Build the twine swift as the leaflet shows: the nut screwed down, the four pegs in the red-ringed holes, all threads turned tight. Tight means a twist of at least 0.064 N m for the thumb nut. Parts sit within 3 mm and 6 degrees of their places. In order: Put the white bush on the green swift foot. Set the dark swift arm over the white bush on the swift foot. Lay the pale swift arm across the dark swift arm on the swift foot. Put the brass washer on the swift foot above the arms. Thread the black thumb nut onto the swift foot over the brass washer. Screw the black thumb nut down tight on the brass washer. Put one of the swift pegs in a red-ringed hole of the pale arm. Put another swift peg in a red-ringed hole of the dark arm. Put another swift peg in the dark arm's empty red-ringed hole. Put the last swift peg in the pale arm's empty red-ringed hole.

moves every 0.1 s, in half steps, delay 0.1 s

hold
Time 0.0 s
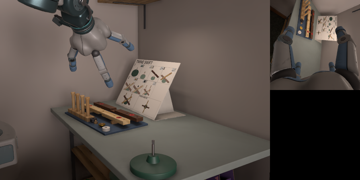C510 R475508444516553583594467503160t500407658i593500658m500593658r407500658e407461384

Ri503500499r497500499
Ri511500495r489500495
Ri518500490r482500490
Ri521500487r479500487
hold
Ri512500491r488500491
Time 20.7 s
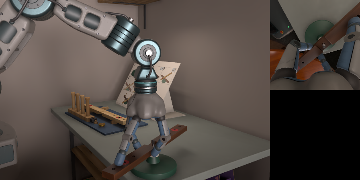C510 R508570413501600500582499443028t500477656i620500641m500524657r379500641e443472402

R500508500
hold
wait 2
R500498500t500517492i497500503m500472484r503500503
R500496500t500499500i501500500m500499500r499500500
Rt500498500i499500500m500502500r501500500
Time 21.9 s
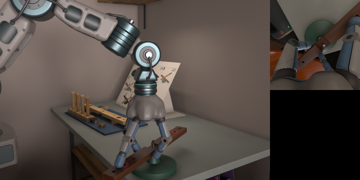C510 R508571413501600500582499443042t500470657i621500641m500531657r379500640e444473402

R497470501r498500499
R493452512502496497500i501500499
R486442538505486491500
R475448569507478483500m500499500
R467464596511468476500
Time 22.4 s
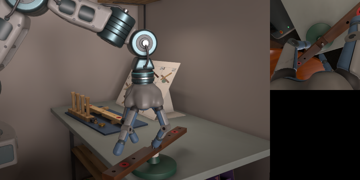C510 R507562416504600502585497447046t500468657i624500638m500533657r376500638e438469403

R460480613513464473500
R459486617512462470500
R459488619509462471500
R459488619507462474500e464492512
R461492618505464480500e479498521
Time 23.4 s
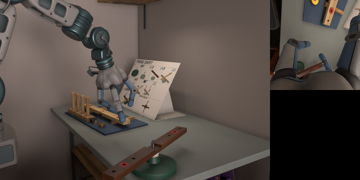C510 R487554478528592527595469507045t500468657i624500638m500532657r376500638e423463415

R462504621496466500500
R462506621483470506500
R464508622473474512500
R465510625469474515500
R464512622469474515500e539554643
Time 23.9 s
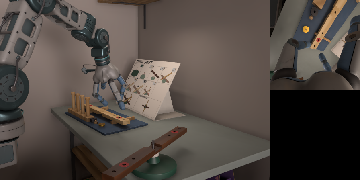C510 R477555510517596523590476537045t500468657i624500638m500532657r376500638e432467437

R464516617471474516500
R468526601476478514500
R479544571485486510500
R489550535494492506500
R497542510
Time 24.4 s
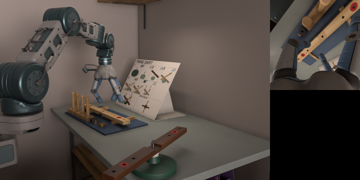C510 R468564538500600500581500559045t500468657i624500638m500532657r376500638e441483474

R499526502
R500512500
hold
R501500498
hold
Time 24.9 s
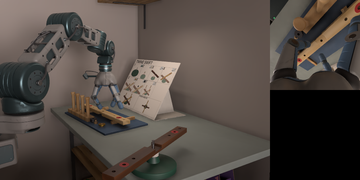C510 R468568539500600500581500559045t500468657i624500638m500532657r376500638e441484475

hold
hold
R500522500498502499500
R502544501
R502548501
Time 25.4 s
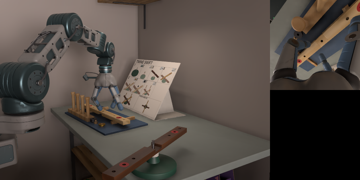C510 R467571539500600500581500559045t500468657i624500638m500532657r376500638e441484475

R500536500t500506500m500495500
R498520499t500505499m500496499
R500510500t500514494i498500502m500478491r502500502
Rt500504500i501500500m500496500r500500499
Rt500501500m500498499
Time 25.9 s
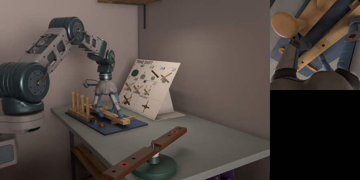C510 R468578539500600500581500559031t500474656i623500639m500525656r377500639e442487477

Rt500514493i496500504m500478489r502500502
Rt500527484i493500506m500460473r505500505
R500496500t500531480i493500506m500454465r507500506
R498476499i493500506m500455465r508500506
R503454495i493500505
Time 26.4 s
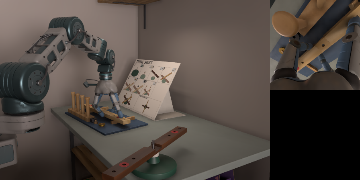C510 R468577539500600500581500559029t500476655i621500641m500524656r379500641e442486477

R516436475500498500500
R536428452500494500500i493500505
R555434426500492500500e512474433
R567448409500490500500
R570454399499490502500
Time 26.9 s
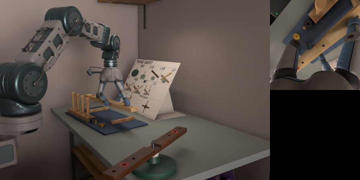C510 R477561527501600500578499562029t500476655i620500641m500524656r379500641e442480467

R571456398499490502500
R569460394500490500500
R566464390500490500500
R563468388500492500500
R559474386500492500500e509494431
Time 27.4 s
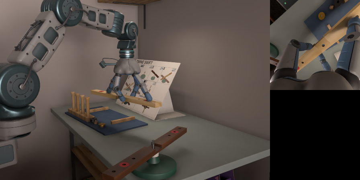C510 R495551498500600500572500570029t500476655i620500641m500524656r379500641e446474447

R555478382499490502500
R551482380499490502500i493500505m500454464
R549488381498492499500
R543492378498492499500
R539496373500492500500
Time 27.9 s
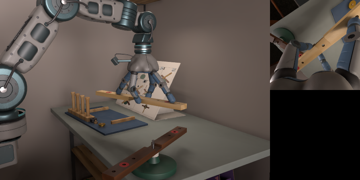C510 R510546463500600500564500577029t500476655i620500641m500524656r379500641e448471427

R535502373500492500500
R530506373500492500500
R528510373498494499500e503512442
R525514374498494499500e506514444
R523520382500494500500
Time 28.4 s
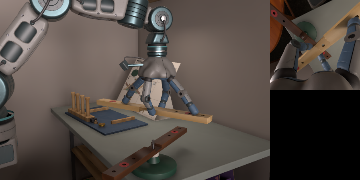C510 R518548432500600500559500581029t500476655i620500641m500524656r379500641e449472414

R517536413500496500500
R509552448
R503548479498498499500
R501534494
R499518502
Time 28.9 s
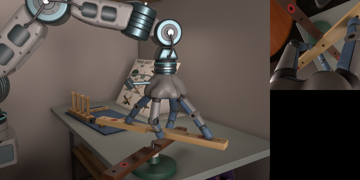C510 R521558415500600500556500583029t500476655i620500641m500524656r379500641e451475405

hold
hold
hold
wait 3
R500500500502500501500
R500504500502502501500
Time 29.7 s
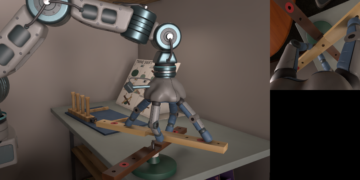C510 R521560415500600500556500583029t500476655i620500641m500524656r379500641e451476405

R500508500503502499500
R499510502
R499510502503500499500
R500510500t500529482i493500505m500454463
R501508498
